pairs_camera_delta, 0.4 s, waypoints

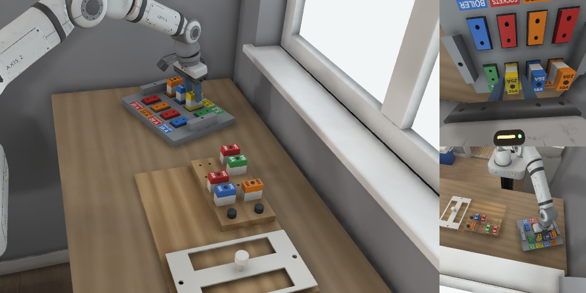R -80 -159 1460, 7 74 67, -64 -48 60, 35. Camera 776, 7 -82 -57

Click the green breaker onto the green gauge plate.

position x=+9 y=-49 z=-48 rotation rx=-0.1 ry=-0.1 rz=+0.1
